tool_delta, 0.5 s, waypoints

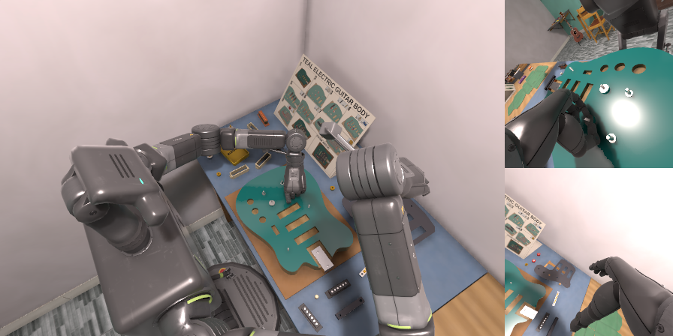R 206 550 281, 0 100 0, 86 0 51, 96, tips 15 -12 123, 21 106 124, 4 106 125, -13 107 122, -28 104 102. L 50 1019 535, 0 100 0, 10 0 100, 8, tips 21 -31 107, 18 -62 109, 6 -45 62, -10 -43 56, -22 -42 51. Base. Camera 1890, -7 84 54, 100 9 0

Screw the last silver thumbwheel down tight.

R501500500 L502499502500500531492t497486493i503515491m500500500r500501500l501501500 B500500500
